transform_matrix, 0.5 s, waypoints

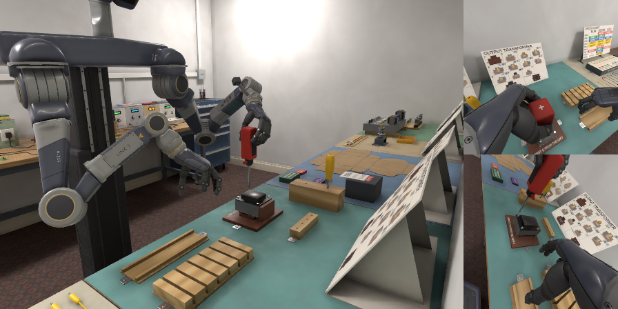R 330 76 142, -1 0 -100, 71 71 0, 88, tips 15 -5 124, 24 98 125, 6 99 126, -10 41 66, -21 39 59. L 365 292 268, -9 -57 -82, -99 14 1, 36, tips 17 -19 124, 20 -70 126, 4 -69 125, -13 -68 121, -28 -66 109. Base. Camera 934 -541 479, -59 77 -25, 79 61 -2
right matrix: -0.706 0.708 -0.008 0.330 0.708 0.706 0.001 0.076 0.006 -0.005 -1.000 0.142; gripper: 0.088; thumb: 0.015 -0.005 0.124; index: 0.024 0.098 0.125; middle: 0.006 0.099 0.126; ring: -0.010 0.041 0.066; little: -0.021 0.039 0.059
left matrix: -0.114 -0.990 -0.087 0.365 -0.808 0.144 -0.571 0.292 0.578 0.005 -0.816 0.268; gripper: 0.036; thumb: 0.017 -0.019 0.124; index: 0.020 -0.070 0.126; middle: 0.004 -0.069 0.125; ring: -0.013 -0.068 0.121; little: -0.028 -0.066 0.109
base: 0.000 0.000 0.000

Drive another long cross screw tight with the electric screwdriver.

left matrix: -0.115 -0.989 -0.088 0.368 -0.808 0.145 -0.571 0.289 0.578 0.005 -0.816 0.266; gripper: 0.021; thumb: 0.019 -0.054 0.113; index: 0.020 -0.052 0.120; middle: 0.004 -0.059 0.121; ring: -0.012 -0.063 0.119; little: -0.028 -0.067 0.109
